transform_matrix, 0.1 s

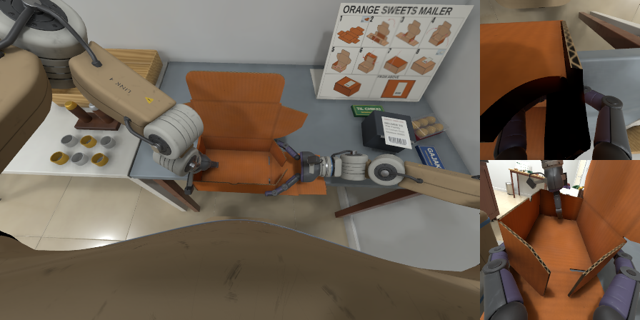R 311 -76 843, 6 97 -24, 99 -2 16, 126, tips 0 -83 140, 0 88 137. L 324 138 806, 35 0 -94, 0 100 1, 4, tips 0 13 129, 0 -8 128. Base. Head 3 63. Camera 83 1 1336, 45 2 -89, 4 -100 0
right matrix: -0.152 0.987 0.061 0.311 0.243 -0.023 0.970 -0.076 0.958 0.162 -0.237 0.843; gripper: 0.126; thumb: 0.000 -0.083 0.140; index: 0.000 0.088 0.137
left matrix: -0.938 0.004 0.347 0.324 0.006 1.000 0.004 0.138 -0.347 0.006 -0.938 0.806; gripper: 0.004; thumb: 0.000 0.013 0.129; index: 0.000 -0.008 0.128
base: 0.000 0.000 0.000
head: 0.044 1.103

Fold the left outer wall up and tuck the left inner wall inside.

right matrix: -0.158 0.986 0.055 0.311 0.243 -0.015 0.970 -0.075 0.957 0.166 -0.237 0.842; thumb: 0.000 -0.069 0.145; index: 0.000 0.063 0.147
left matrix: -0.939 0.001 0.344 0.325 0.003 1.000 0.006 0.138 -0.344 0.007 -0.939 0.794; gripper: 0.000; thumb: 0.000 0.002 0.123; index: 0.000 0.006 0.120
